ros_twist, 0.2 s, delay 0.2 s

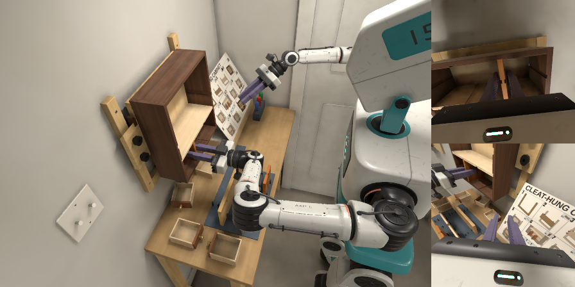R 567 -305 307, 65 54 -53, 64 -77 0, 26. L 678 36 295, 100 2 0, -2 100 -1, 28. Base. Camera 239 642 1040, 33 -63 -70, -93 -36 -11

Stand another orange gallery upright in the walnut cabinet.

right_twist: {linear: {x: -0.036, y: 0.024, z: -0.024}, angular: {x: -0.17, y: 0.02, z: 0.09}}
right_gripper: {position: 0.029}
left_twist: {linear: {x: -0.084, y: -0.002, z: -0.001}, angular: {x: 0.00, y: 0.00, z: 0.00}}
left_gripper: {position: 0.028}
cmd_vel: {linear: {x: 0.000, y: 0.000}, angular: {z: 0.00}}
